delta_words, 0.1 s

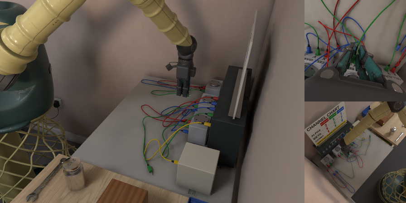R 145 590 978, 0 100 0, 39 0 92, 13. Base. Camera 709, 0 55 83, 100 0 0

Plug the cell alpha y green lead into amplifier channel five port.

R right 42 up 18 near 23 tipaway 0 close 13 B500500500
